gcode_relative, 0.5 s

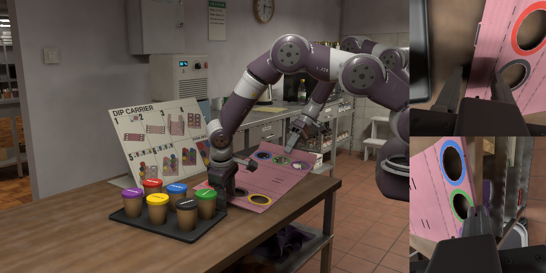R 523 -264 56, 30 50 -81, 6 -86 -51, 2. L 532 221 26, 10 -34 -94, 0 -94 34, 45. Base. Camera 18 1100 447, 54 -81 -23, -83 -55 -1

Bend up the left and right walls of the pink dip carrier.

T1 G91 G1 X2.7 Y2.7 Z-5.3 A0.3 B2.4 C0.2 S0.0
T2 G91 G1 X-1.9 Y-13.4 Z1.5 A-3.6 B-1.2 C0.8 S44.8
